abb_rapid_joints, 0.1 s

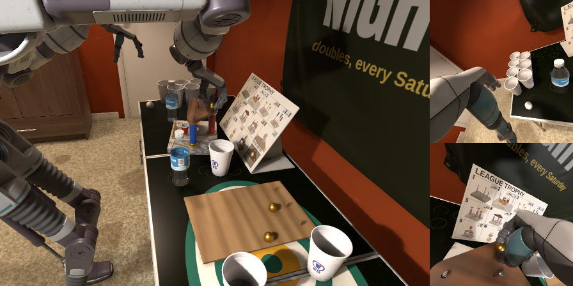R joints 118 3 -117 101 58 -85 131, 639 167 177, 1 1 -100, 92 -40 1, 17, tips 18 38 153, 34 75 154, 8 74 154. L joints -15 31 62 143 48 -90 22, 313 580 284, 2 2 -100, -87 -50 -3, 119, tips 21 14 152, 30 -130 154, 6 -130 154. Torso joints 475. Base. Camera 333 -846 624, 26 81 -52, 96 -28 5
T_ROB_R: MoveAbsJ [118.1,2.6,-117.2,101.3,57.6,-84.6,130.7], vmax, fine, tool0;
T_ROB_R: g_MoveTo 16.6;
T_ROB_R: Set_thumb [18.4,37.6,153.2];
T_ROB_R: Set_index [33.6,75.4,153.8];
T_ROB_R: Set_middle [8.3,73.8,153.7];
T_ROB_L: MoveAbsJ [-15.0,31.4,61.9,143.1,47.8,-90.0,21.9], vmax, fine, tool0;
T_ROB_L: g_MoveTo 119.0;
T_ROB_L: Set_thumb [21.4,13.5,151.9];
T_ROB_L: Set_index [29.9,-129.6,153.6];
T_ROB_L: Set_middle [5.8,-130.1,154.5];
Set_torso [474.8];
Set_base [0.0,0.0,0.0];

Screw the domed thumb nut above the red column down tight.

T_ROB_R: MoveAbsJ [113.6,-1.4,-113.1,92.6,66.1,-96.8,143.9], vmax, fine, tool0;
T_ROB_R: g_MoveTo 1.7;
T_ROB_R: Set_thumb [25.4,56.4,148.1];
T_ROB_R: Set_index [32.6,69.7,152.0];
T_ROB_R: Set_middle [8.3,68.4,151.5];
T_ROB_L: MoveAbsJ [-15.1,31.3,61.4,142.9,47.4,-89.8,21.7], vmax, fine, tool0;
Set_torso [477.3];
Set_base [0.1,0.1,0.0];
